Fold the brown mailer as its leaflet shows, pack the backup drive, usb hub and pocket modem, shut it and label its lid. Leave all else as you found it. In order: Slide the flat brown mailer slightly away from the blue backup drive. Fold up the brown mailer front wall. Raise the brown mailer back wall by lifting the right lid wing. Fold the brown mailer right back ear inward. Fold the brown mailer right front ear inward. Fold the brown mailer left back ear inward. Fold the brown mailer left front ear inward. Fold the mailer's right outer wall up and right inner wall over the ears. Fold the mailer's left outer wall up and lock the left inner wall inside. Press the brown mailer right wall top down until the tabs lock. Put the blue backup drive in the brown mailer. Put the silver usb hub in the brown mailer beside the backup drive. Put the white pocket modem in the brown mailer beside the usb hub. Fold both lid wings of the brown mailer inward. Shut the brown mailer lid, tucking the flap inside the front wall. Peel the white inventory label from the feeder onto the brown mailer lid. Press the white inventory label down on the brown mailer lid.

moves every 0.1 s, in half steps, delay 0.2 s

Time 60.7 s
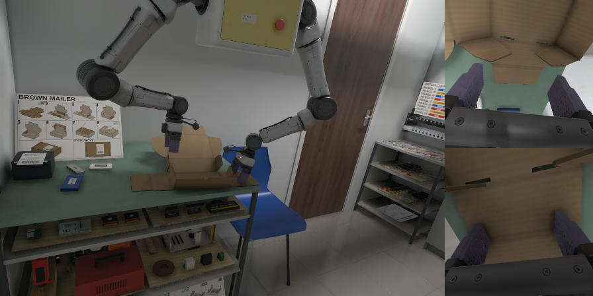C518 R533627530471595490467500594094e613535534 L459596512498599486533488407094e409528459

hold
L497518500502500501500
L497536500
L498542499
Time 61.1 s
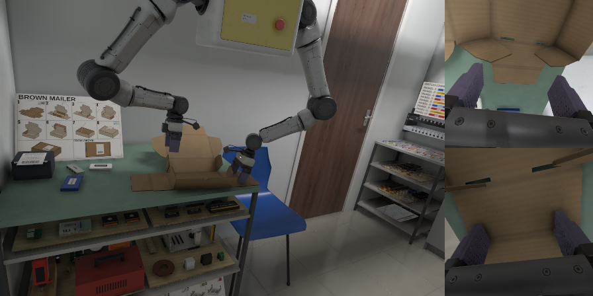C518 R533627530471595490467500594094e613535534 L459596512498599486534488407094e409528459

L500534500
L500524500
L498516499
L499510492
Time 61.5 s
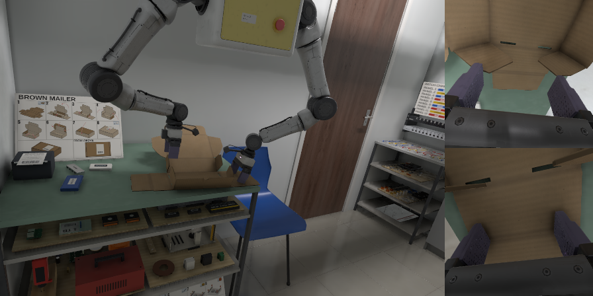C518 R533627530471595490467500594094e612535534 L460604512497599487534489406094e411530460

L504506485
L506508479502500501500
L506510479504500501500
L506512479506500502500
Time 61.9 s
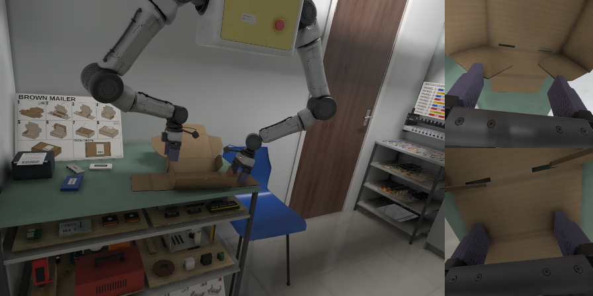C518 R533627530471595490467500594094e612535534 L460605510497599488534489406094e412530458

L504514481508500503500
L502518487509500504500
L500518490510500503492
L498516496506500502500
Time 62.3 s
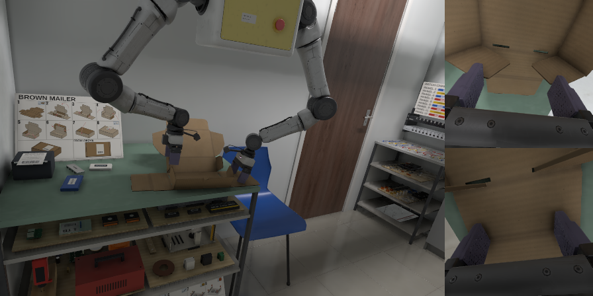C518 R533627530471595490467500594094e612535534 L462607506494600495534497406093e412529454

L498516499502500501483
L498516499
L498514499498500499485
L498512499
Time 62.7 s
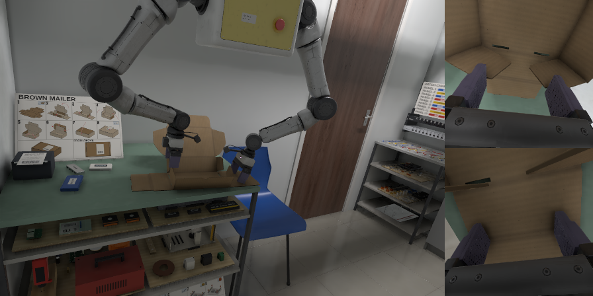C518 R533627530471595490467500594094e613535534 L462609506493600499534502406075e413529453

L498512499498500499490
L497512500
L499512502497500500489
L499512502
